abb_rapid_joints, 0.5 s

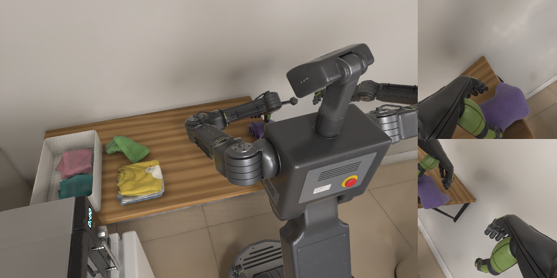R joints 52 94 -70 129 53 -27 34, 418 -315 1002, 24 9 -97, 89 36 26, 53, tips 15 13 125, 21 80 125, 4 80 125, -12 81 121, -27 83 110. L joints 69 12 -84 104 33 -92 81, 459 -50 953, 0 1 -100, -100 10 0, 85, tips 15 2 124, 21 -97 126, 4 -98 125, -13 -99 122, -28 -96 107. Torso joints 478. Base. Camera -444 442 1863, 68 -19 -71, -29 -95 -3
T_ROB_R: MoveAbsJ [52.4,93.5,-69.5,128.9,53.4,-27.0,33.8], vmax, fine, tool0;
T_ROB_R: g_MoveTo 52.5;
T_ROB_R: Set_thumb [15.2,12.8,124.8];
T_ROB_R: Set_index [20.8,80.4,125.2];
T_ROB_R: Set_middle [3.7,80.1,125.4];
T_ROB_R: Set_ring [-12.4,80.8,121.2];
T_ROB_R: Set_little [-27.4,83.1,109.5];
T_ROB_L: MoveAbsJ [68.7,12.3,-83.5,104.1,33.5,-91.8,81.0], vmax, fine, tool0;
T_ROB_L: g_MoveTo 85.1;
T_ROB_L: Set_thumb [15.5,2.4,124.3];
T_ROB_L: Set_index [20.7,-96.8,125.7];
T_ROB_L: Set_middle [4.3,-98.5,125.3];
T_ROB_L: Set_ring [-12.7,-99.2,121.5];
T_ROB_L: Set_little [-27.6,-96.0,106.6];
Set_torso [477.8];
Set_base [0.0,0.0,0.0];

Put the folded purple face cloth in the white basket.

T_ROB_R: MoveAbsJ [52.4,93.5,-69.5,129.0,53.6,-27.0,33.7], vmax, fine, tool0;
T_ROB_R: g_MoveTo 52.2;
T_ROB_R: Set_thumb [15.4,12.5,124.6];
T_ROB_R: Set_index [20.8,80.7,125.3];
T_ROB_R: Set_middle [3.6,80.1,125.6];
T_ROB_R: Set_little [-27.6,82.7,109.4];
T_ROB_L: MoveAbsJ [72.2,13.7,-80.1,105.0,40.8,-89.4,70.9], vmax, fine, tool0;
T_ROB_L: g_MoveTo 83.1;
T_ROB_L: Set_thumb [14.4,2.0,124.5];
T_ROB_L: Set_index [20.7,-96.4,125.6];
T_ROB_L: Set_middle [4.3,-96.5,125.3];
T_ROB_L: Set_ring [-12.6,-96.3,121.5];
T_ROB_L: Set_little [-27.6,-97.5,105.8];
Set_base [-0.1,0.0,0.0];
